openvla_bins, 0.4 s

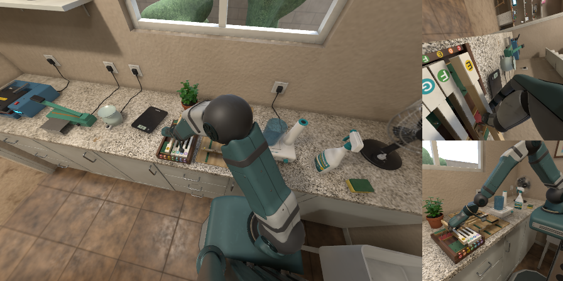R -217 -40 820, 10 0 100, -98 -18 9, 2, tips 15 34 124, 16 57 125, 7 45 64. Base. Head 10 56. Camera 757, 0 -56 -83

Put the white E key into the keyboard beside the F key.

128 129 128 135 122 129 0 128 128 128 128 128 128 128 128 128 128 128 128 128 128
